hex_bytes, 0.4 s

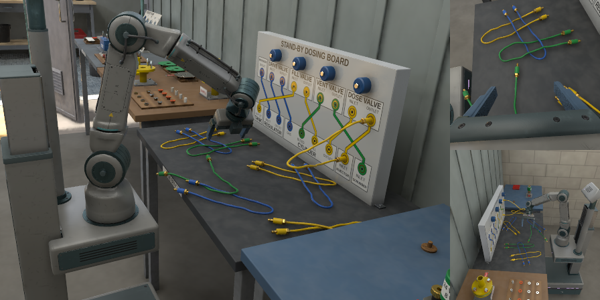R 24 480 1326, -21 78 59, 95 1 31, 103. Base. Camera 604, 2 37 93, 100 -4 0

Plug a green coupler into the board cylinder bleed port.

9134EEB1C9147E86A30F3800800800
